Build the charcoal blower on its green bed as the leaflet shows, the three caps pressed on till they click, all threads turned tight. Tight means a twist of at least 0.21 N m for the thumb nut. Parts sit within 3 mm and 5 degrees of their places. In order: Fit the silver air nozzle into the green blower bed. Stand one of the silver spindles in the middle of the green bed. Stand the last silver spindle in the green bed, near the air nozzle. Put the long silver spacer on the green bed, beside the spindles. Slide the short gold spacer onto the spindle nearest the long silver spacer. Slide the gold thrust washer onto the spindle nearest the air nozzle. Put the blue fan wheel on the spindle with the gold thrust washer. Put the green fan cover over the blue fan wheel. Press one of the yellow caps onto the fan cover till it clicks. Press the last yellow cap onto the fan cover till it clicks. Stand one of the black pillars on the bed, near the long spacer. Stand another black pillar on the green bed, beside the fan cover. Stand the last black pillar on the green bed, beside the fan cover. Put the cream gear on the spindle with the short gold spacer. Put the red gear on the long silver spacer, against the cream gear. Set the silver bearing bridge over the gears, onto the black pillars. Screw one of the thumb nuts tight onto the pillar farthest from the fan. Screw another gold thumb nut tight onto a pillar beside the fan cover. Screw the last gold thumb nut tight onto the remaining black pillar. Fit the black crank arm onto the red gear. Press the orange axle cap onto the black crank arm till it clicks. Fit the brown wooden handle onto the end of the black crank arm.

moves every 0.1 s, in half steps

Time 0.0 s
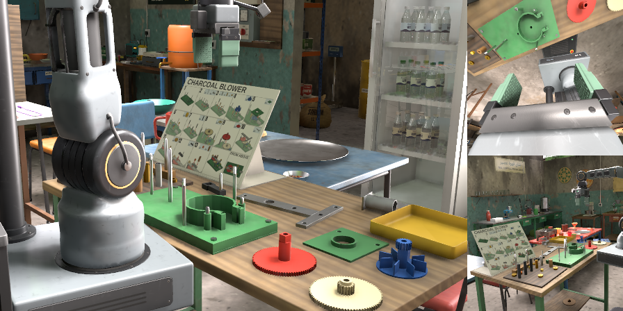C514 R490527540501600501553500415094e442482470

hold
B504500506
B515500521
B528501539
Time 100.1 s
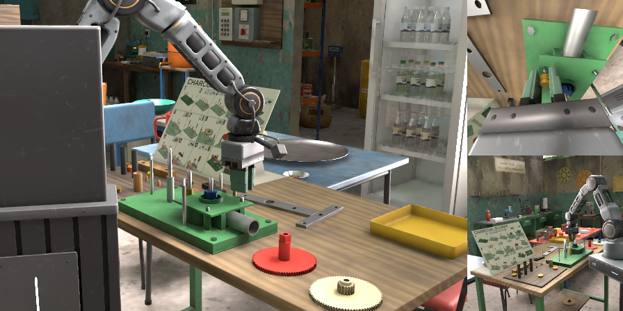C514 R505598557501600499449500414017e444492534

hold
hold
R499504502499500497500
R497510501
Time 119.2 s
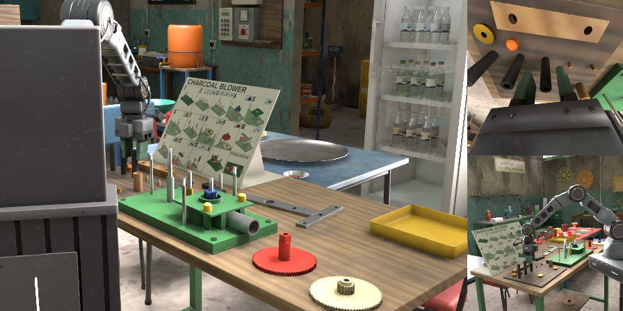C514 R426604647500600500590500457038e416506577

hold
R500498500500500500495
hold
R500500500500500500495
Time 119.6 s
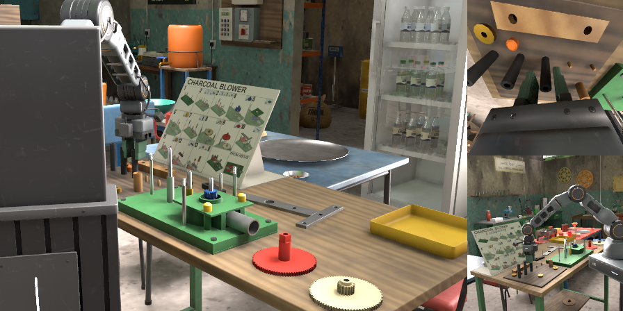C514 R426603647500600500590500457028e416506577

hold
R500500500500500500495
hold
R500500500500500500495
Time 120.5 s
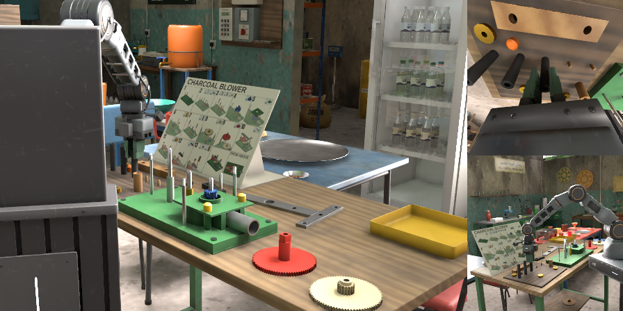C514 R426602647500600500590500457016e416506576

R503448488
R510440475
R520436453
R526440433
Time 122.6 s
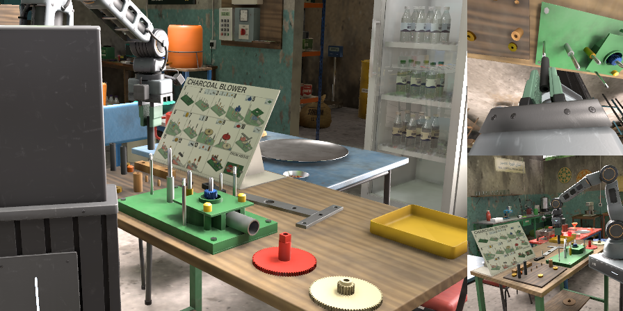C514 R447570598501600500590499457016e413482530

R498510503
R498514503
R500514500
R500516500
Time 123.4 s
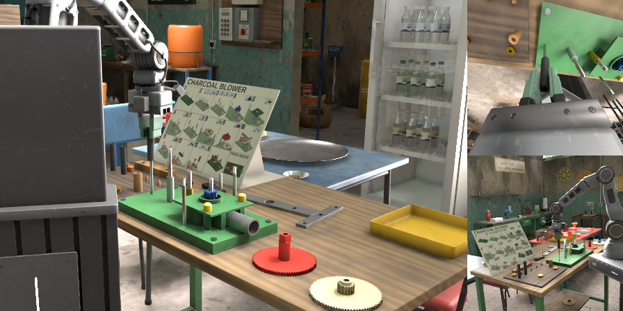C514 R447578598501600500590499457016e415483533

hold
hold
R500524500
R502548501
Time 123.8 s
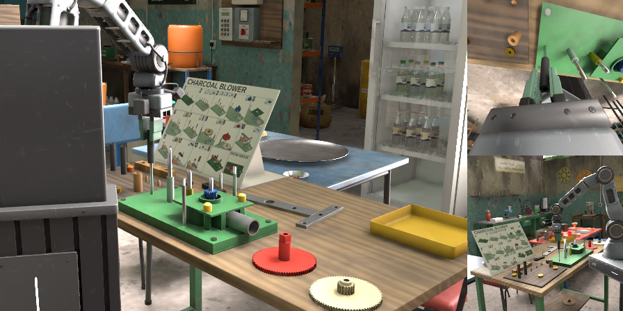C514 R447581598501600500590499457016e416483535

R502562501
R500566500
R500560500
R500548500
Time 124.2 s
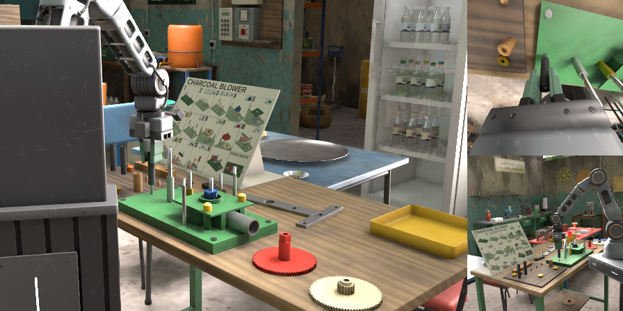C514 R447594599501600500590499457016e420486543

R500532500
R500520500
hold
R500502500
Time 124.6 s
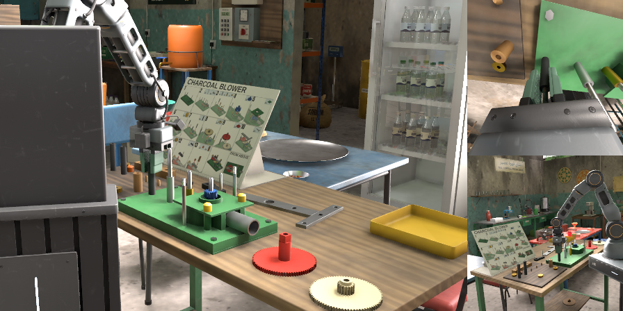C514 R447600598501600500590499457016e421487546

hold
hold
R500500500500500500510
hold
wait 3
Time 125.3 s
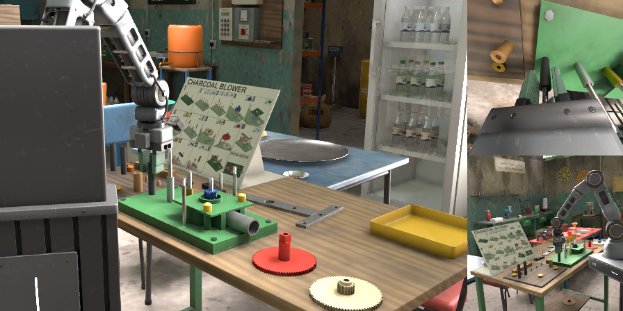C514 R447600598501600500590499457026e421487546

hold
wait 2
R500482500
R500462500
R500444500
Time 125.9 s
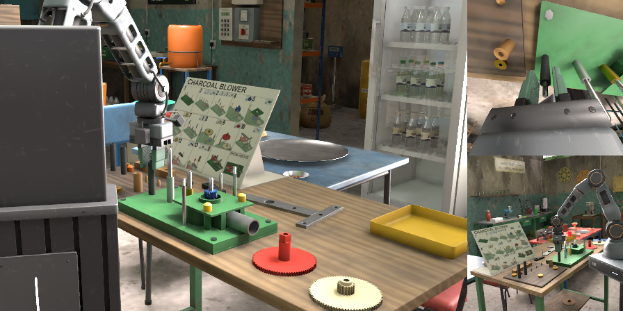C514 R447596598501600500590499457026e420486543

R497434505500500500512
R483440532
R466456564
R458476583499500502500
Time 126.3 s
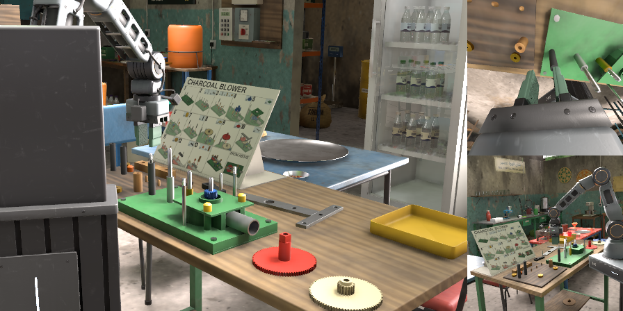C514 R443583606501600500590499457033e416485540

R454490588
R455500590
R454506592
R452508591
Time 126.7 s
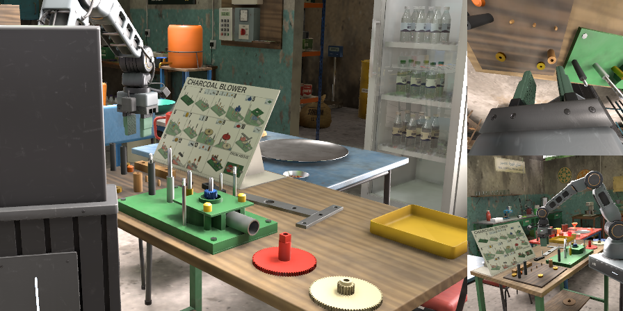C514 R433582626500600499590500457038e416490554

R452506591
R452508591
R455512590
R458518585
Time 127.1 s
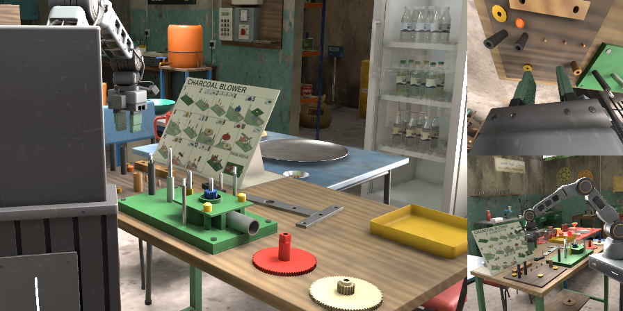C514 R422584646500600499590500457038e414499569

R462524573
R476528546
R491528520
R499518504
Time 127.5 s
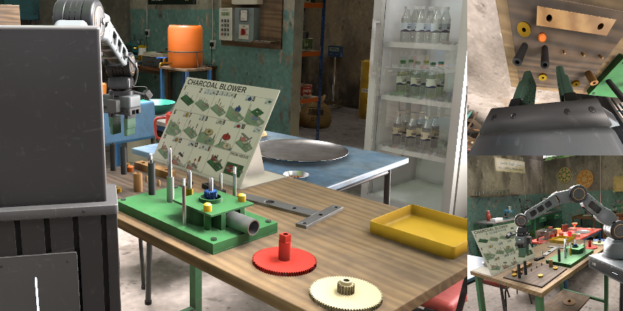C514 R416589656500600500590500457038e412507578

hold
hold
hold
hold
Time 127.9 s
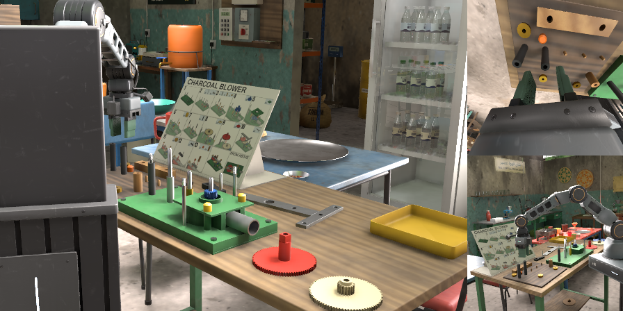C514 R416590656500600500590500457038e412507578

R502518501
R502538501
R501552503
R500552500
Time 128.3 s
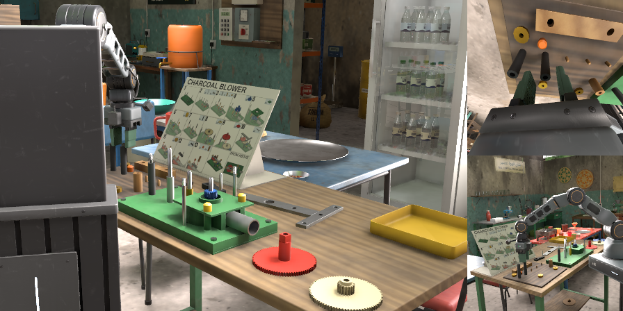C514 R417599657500600500590500457038e412510580

R500540500
R500524500
R500510500
hold
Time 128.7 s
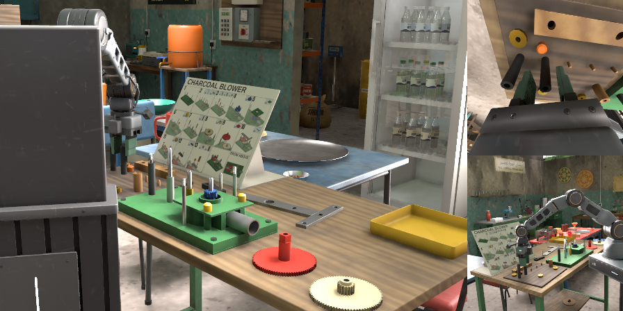C514 R417604656500600500590500457038e412512582

hold
R500500500500500500495
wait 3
R500500500500500500495
hold
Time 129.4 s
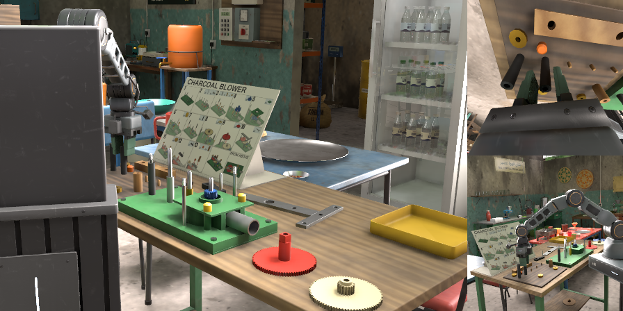C514 R417604656500600500590500457030e412512582

R500500500500500500495
hold
R500500500500500500495
hold
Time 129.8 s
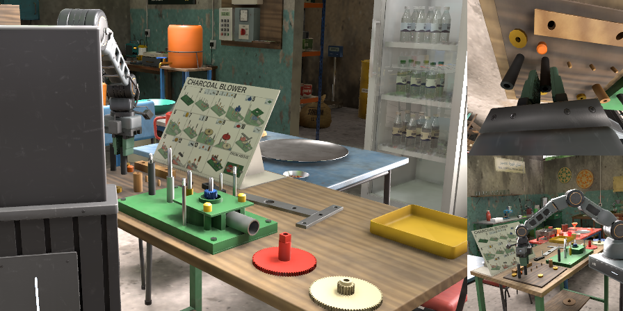C514 R416604656500600500590500457020e412512582

R500500500500500500495
hold
R500500500500500500495
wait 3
R500480500
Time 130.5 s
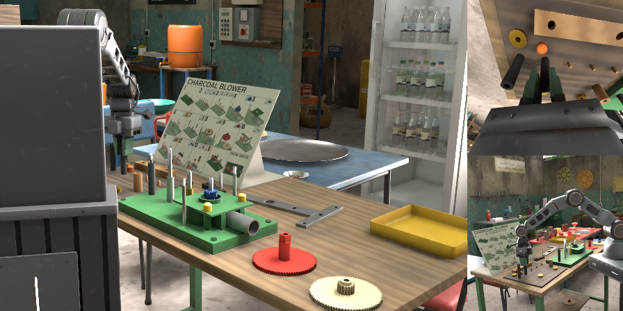C514 R416604657500600500590500457017e412512582

R502460497
R512446486
R526442472
R544448453
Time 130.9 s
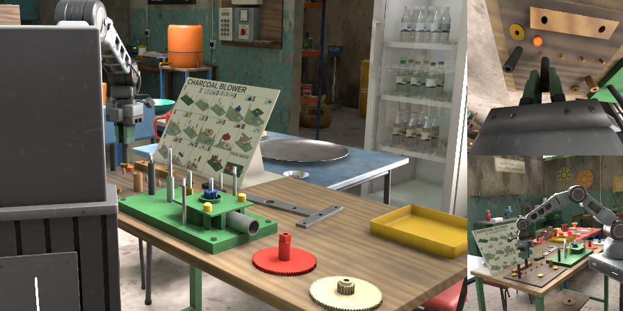C514 R419593654500600500590500457017e413506577

R561458435
R569466428
R571472425
R571476425
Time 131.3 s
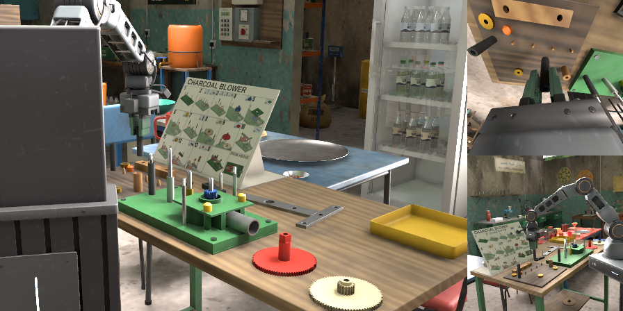C514 R434585638500600501590500457017e418496564

R572476423
R572478423
R571478425
R573478426
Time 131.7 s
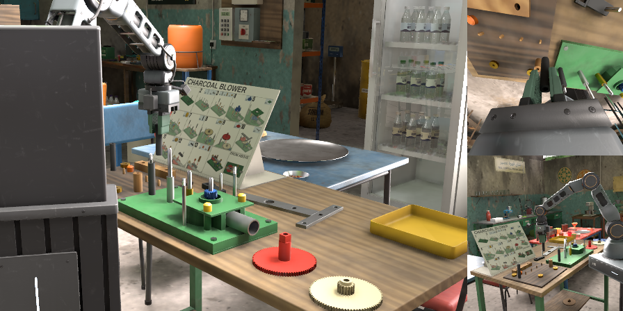C514 R450579622500600500590500457017e421490552

R574478424
R572478423498500499500
R571476425
R571476425
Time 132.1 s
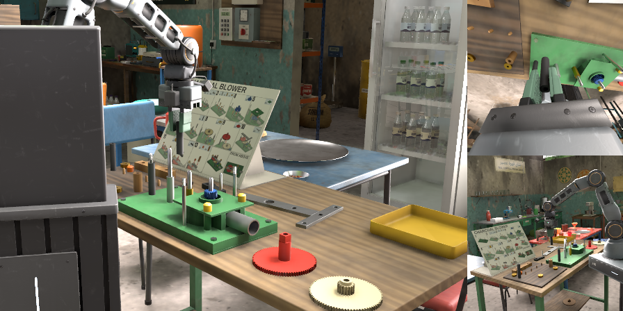C514 R466574605500600500590500457017e423486542

R574478424
R574478424
R573478426
R573478426
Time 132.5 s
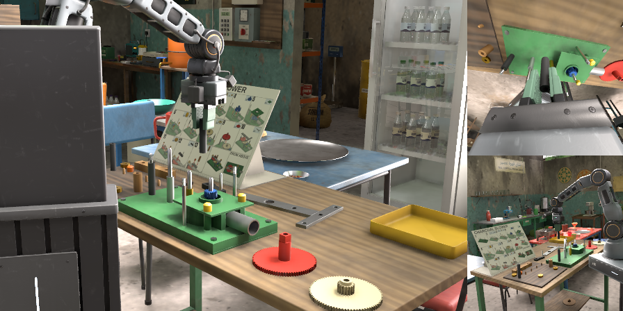C514 R482569588500600500590500457017e425485535

R574480424
R573488426
R565498433
R542510456
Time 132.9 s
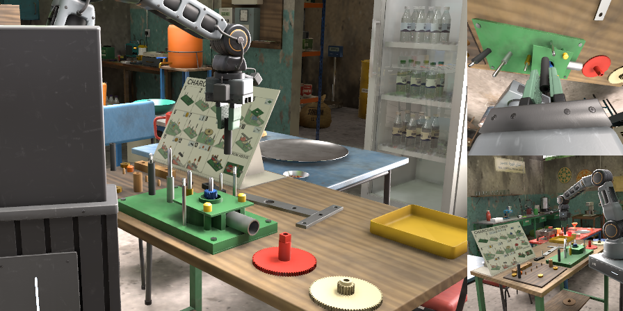C514 R498566572500600500590500457017e429486532

R520520482
R505518496
hold
hold
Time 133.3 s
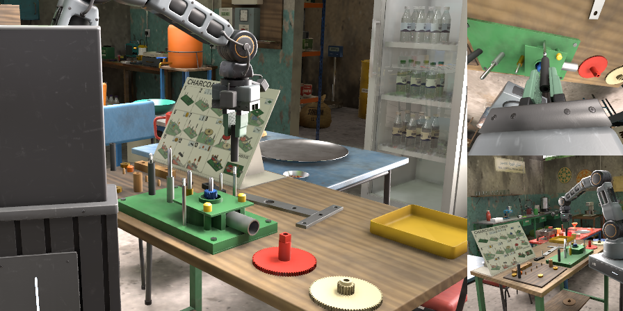C514 R500570570501600499590499457017e431486532

R500500500
hold
hold
R502504501
R502510504
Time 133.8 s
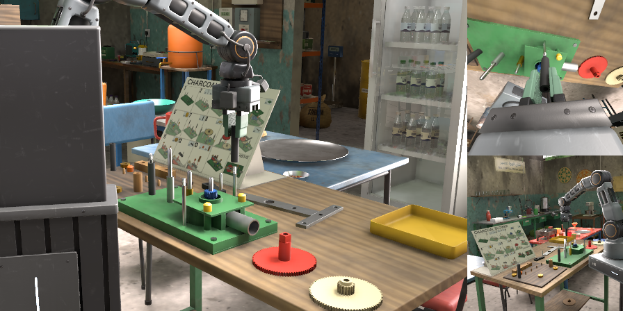C514 R500570570501600499590499457017e431486533

R501514503
R500518500
R500520500
R500520500
